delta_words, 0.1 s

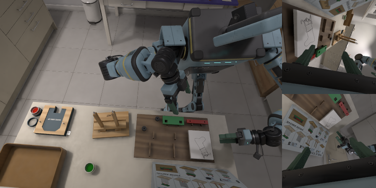R 179 586 314, 46 83 -31, 55 1 84, 110. L 424 810 215, -90 43 5, -43 -90 3, 75. Base. Camera 973, 1 86 51, 100 -1 0

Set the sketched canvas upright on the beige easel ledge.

R right 0 tipaway 0 L left 2 down 32 near 1 tipaway 1 open 35 B500500500
